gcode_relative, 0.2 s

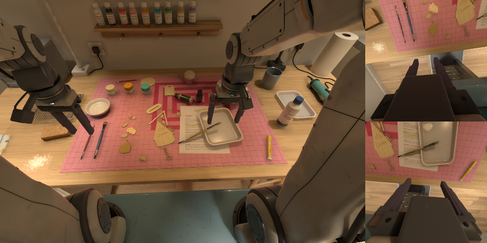R 580 -153 210, 0 0 -100, 0 -100 0, 80. L 532 278 244, 0 0 -100, -6 -100 0, 41. Camera 236 -3 634, 63 -3 -78, -4 -100 0

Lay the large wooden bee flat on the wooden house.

T2 G91 G1 X4.2 Y-28.4 Z-38.3 A0.1 B0.1 C-4.3 S41.0
